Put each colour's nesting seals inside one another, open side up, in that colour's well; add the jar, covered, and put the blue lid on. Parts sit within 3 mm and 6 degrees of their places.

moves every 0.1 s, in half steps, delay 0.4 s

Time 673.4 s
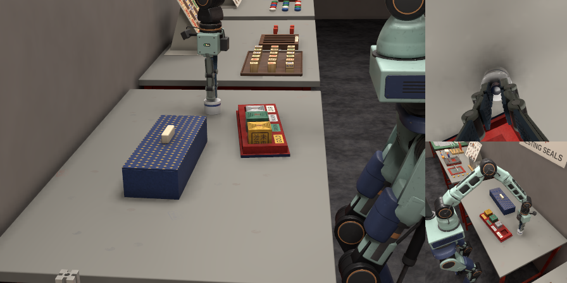C520 R499634719500600500523500597014e549504678

hold
hold
hold
R500500500498500499540
R500500500498500499540
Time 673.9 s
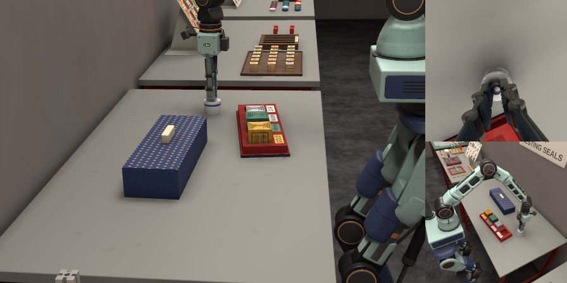C520 R499634719500600501523500597014e550504678

R500502500500500500540
R500502500500500500540
R500502500500500500540
R500502500500500500540
R500500500500500500540
R500498500500500500534
hold
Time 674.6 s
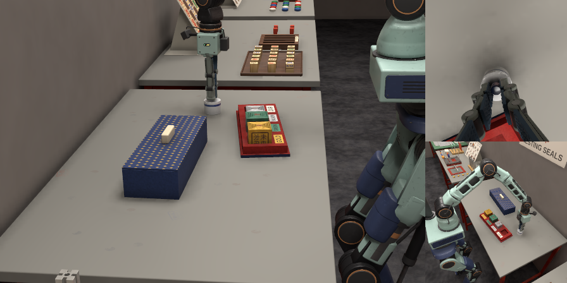C520 R499634719500600500523500597014e549504679

hold
R500506500
R500520500
R500528500
R500520500
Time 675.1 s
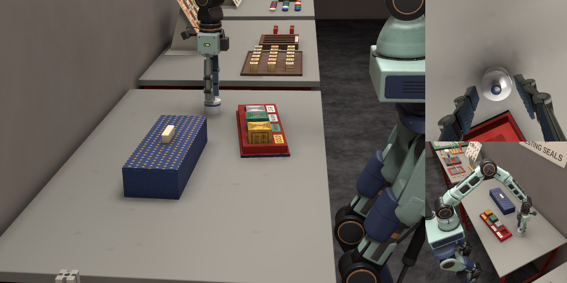C520 R499634719500600500523500597061e550504679

R500508500
hold
hold
R500500500500500500460
R500500500500500500460
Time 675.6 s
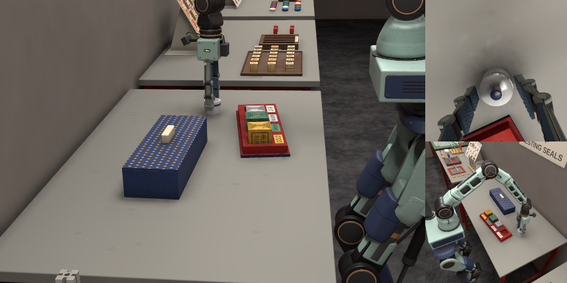C520 R499639719500600500523500597061e548507679

R500500500500500500460
R500500500500500500460
R498500499500500500490
R498500499500500500490
R500496500500500500490
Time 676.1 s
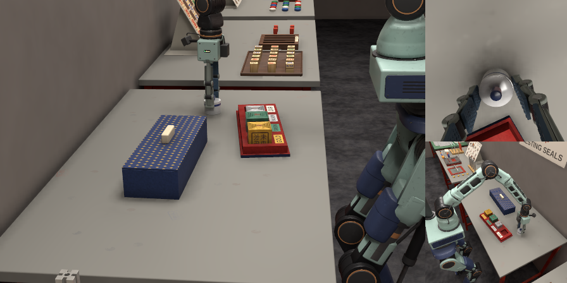C520 R499639719500600500523500597049e548507680

R503482499
R510464494500498500500
R525450485500494500500
R544448477500490500500
R561458468500486500500
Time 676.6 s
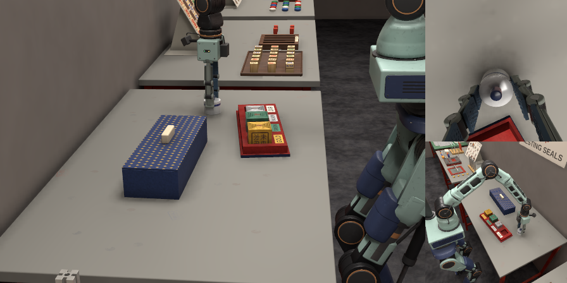C520 R499639719500600500523500597049e548507679

R569470462499484497500
R575480456499484497500
R574488458499484497500
R567498465500486500500
R553508473498488499500
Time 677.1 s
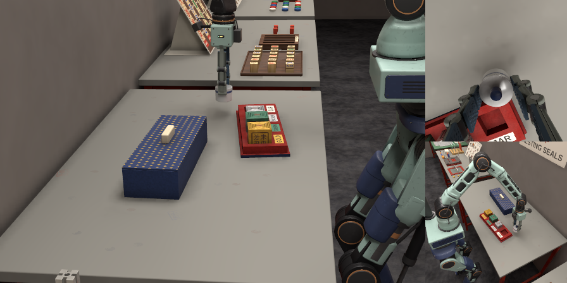C520 R511626712500600500513500599049e560492675

R534516483499492497500
R515518490
R505512496
R500506500
hold
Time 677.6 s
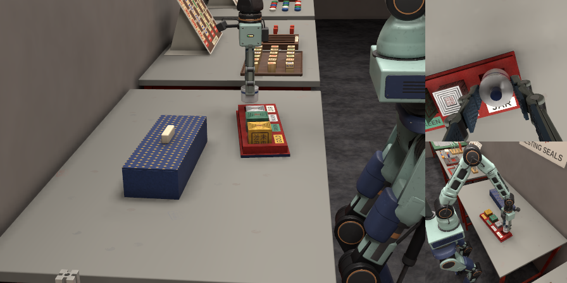C520 R527627703500600500501500600049e569485673

hold
hold
R501502498
R504506498
R504508498
R503510499499500502500
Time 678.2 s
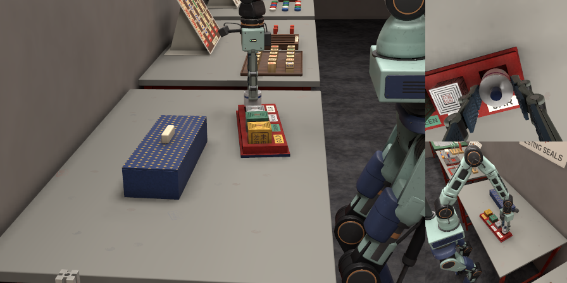C520 R528629702501600500501500600049e568486673

R500512500
R500512500
R500510500
R500510500
R500510500
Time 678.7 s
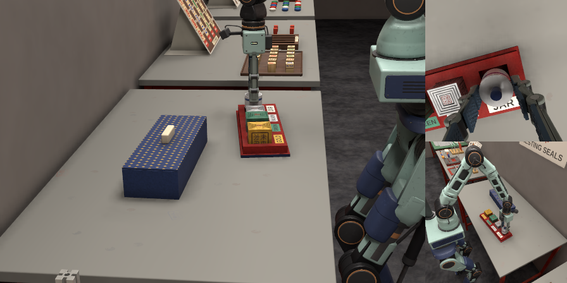C520 R528631702500600500501500600049e567487674

R500510500
R500510500
R500510500
R500510500
R500510500
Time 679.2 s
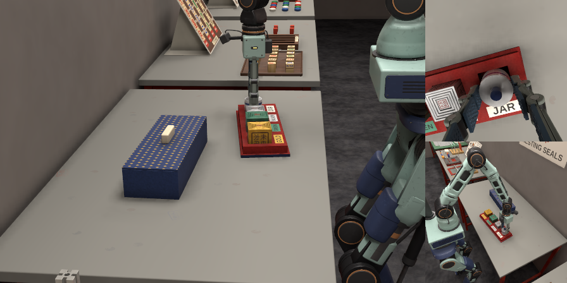C520 R528634702500600500501500600049e565488675

R500510500
R500510500
R500500500
hold
hold
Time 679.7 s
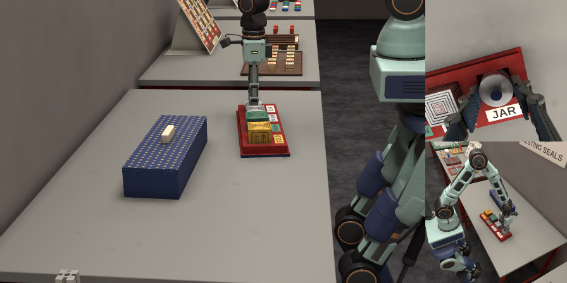C520 R528637702500600500501500600049e563490676

hold
hold
hold
R500500500500500500510
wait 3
R500494500
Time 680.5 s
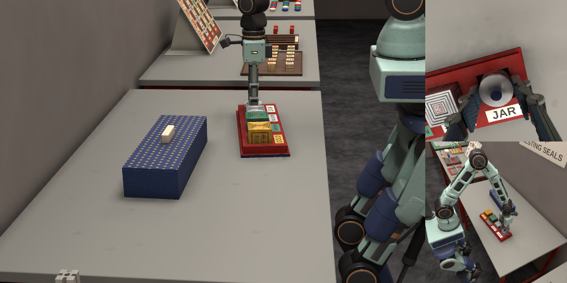C520 R528637702500600500501500600049e563490676

R500476500
R499456495
R491438483
R480436467501502498527
R462452443501504498500
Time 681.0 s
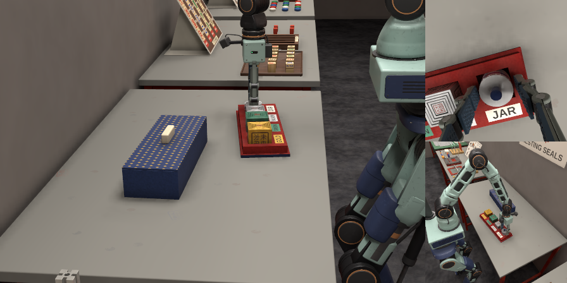C520 R528636702500600500501500600059e564489676

R450472424500504500500
R446486415500504500500
R444490414498504499500
R444494414498504499500
R446494415499504502500
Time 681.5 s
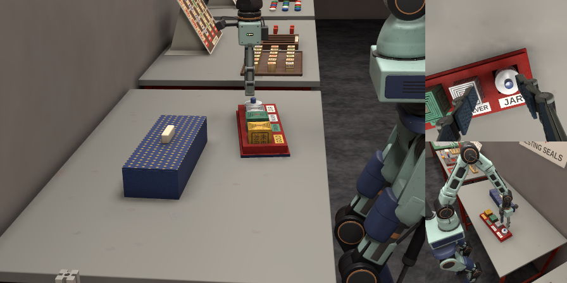C520 R523622695500600500503500600070e571483667

R446492415499504502500
R445490412500504500500
R444492414500504500500
R444492414497504501500
R446492415497506501500
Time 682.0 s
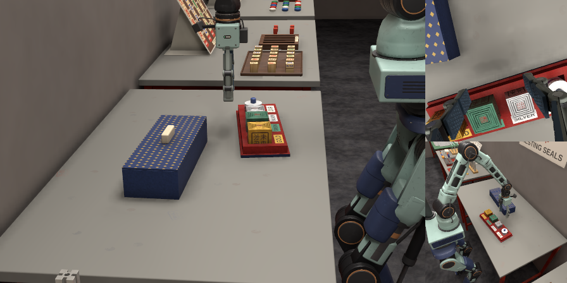C520 R507619670500600500507500600086e566486653

R444492414e478530455
R444492414499504502500
R444492414499504502500
R445492416499504502500
R447494417499504502500
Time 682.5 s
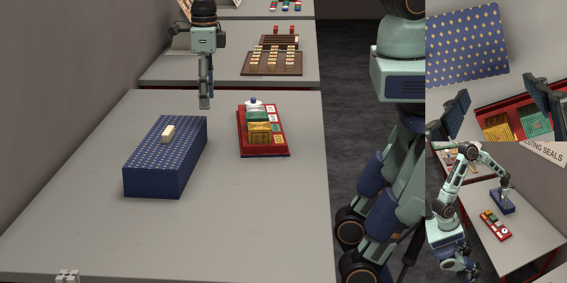C520 R493617649501600500511500599086e561491645

R452496428499504502500
R462500443499504502500
R476508465
R489512484
R497508494
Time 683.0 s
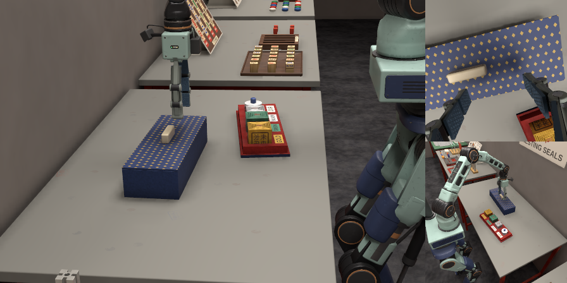C520 R477615624500600500515500599086e553504632

R498502499
R500500500
hold
R499504502
R496514502
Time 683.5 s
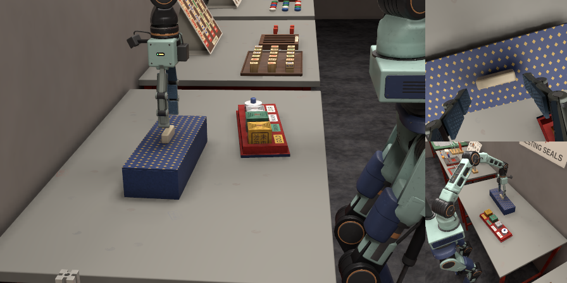C520 R473617617500600500516500599086e551508629

R495530501
R497544501
R500544500
R500528500
R500512500
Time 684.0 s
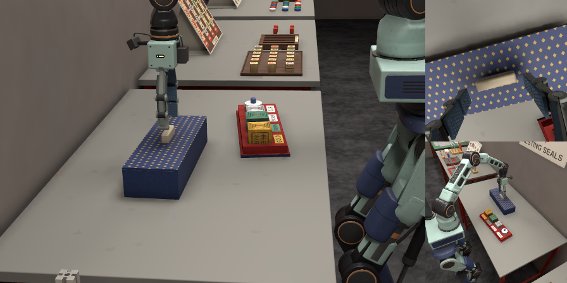C520 R472620617500600500516500599086e550510629

hold
hold
R500500500500502500460
R500500500500502500460
R500500500500500500460
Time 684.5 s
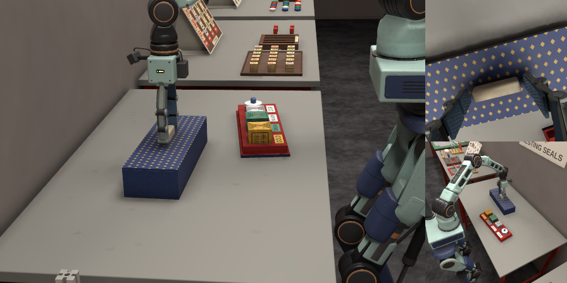C520 R472627617500600500516500599086e548513629

R500500500500500500460
R500500500500500500490
R500500500500500500490
R501494503500500500490
R505478508500498500500
R515462518
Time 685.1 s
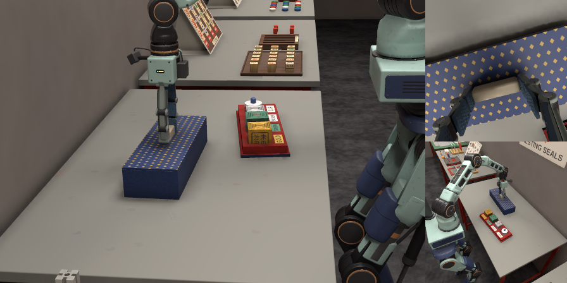C520 R472627617500600500517500599069e548513629

R534452537500496500500
R549454555
R560458568501496498500
R566464574501494498500
R565464575501492498500
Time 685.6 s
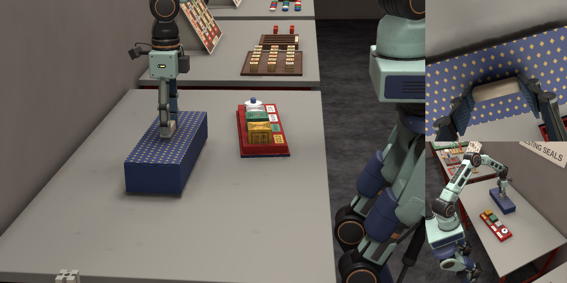C520 R474622620500600500516500599069e552506631

R566462576501494498500
R567464575501494498500
R565466575501494498500e553456532
R566464576501494498500
R566464576501494498500
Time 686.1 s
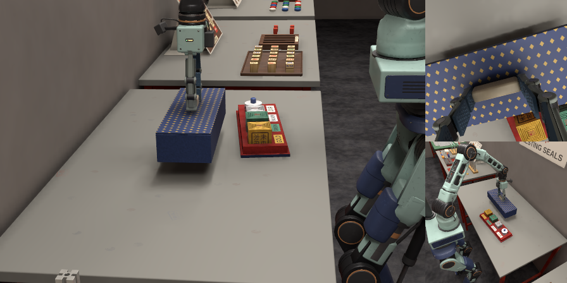C520 R491611639499600500510500599069e565489642

R567468579501494498500
R561480573501494498500
R554502562501496498500
R541520545501496498500
R520528526
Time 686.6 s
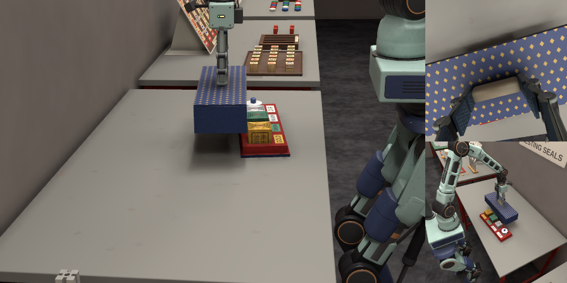C520 R509602659499600500504501600069e581477652

R508526510
R502514501
R500504500
hold
hold
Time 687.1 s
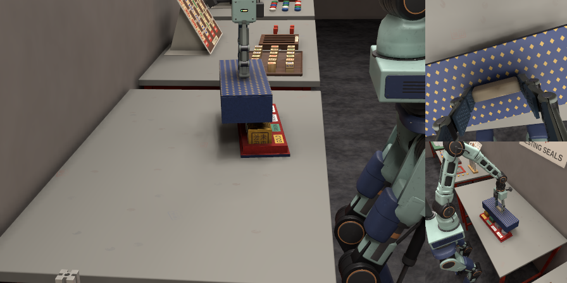C520 R520605671500600500501500600069e583476656

hold
R517500499
R535502500
R541504501
R538508502
R531520499
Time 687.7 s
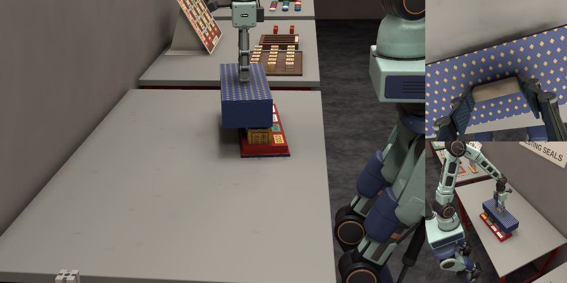C520 R520606671500600500501500600069e584476656

R522530499
R512534500
R504534500
R502528501
R500518500500502500500
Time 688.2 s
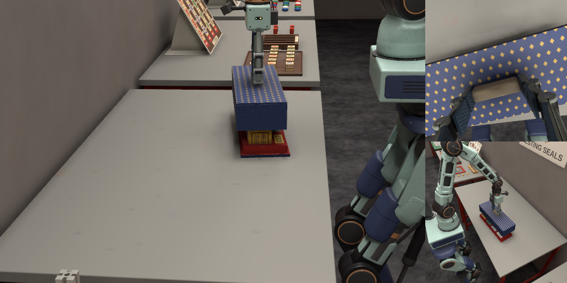C520 R530610671500600500501500600069e587475657

R501506498
R500500500
R500498500
hold
hold
